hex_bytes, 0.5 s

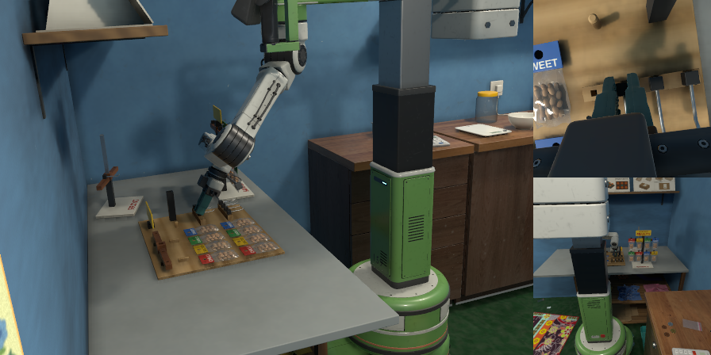R -264 611 1674, -49 86 -18, -34 0 94, 13. Base. Camera 1459, -2 29 96, 100 6 0

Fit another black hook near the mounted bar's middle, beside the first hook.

96D94366E7F87B3838EA9800800800
